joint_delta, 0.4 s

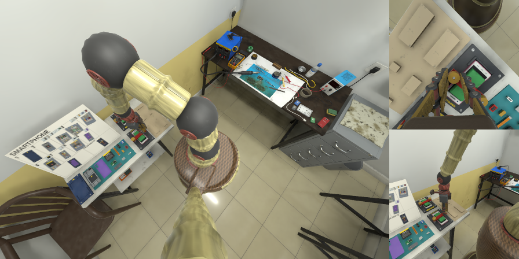R joints -4 10 43 103 0 24 153, 483 36 883, 0 0 -100, -52 86 0, 27. Torso joints 271. Camera 6 143 1736, 18 -32 -93, -87 -49 0

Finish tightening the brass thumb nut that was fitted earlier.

R500500500500499501504509
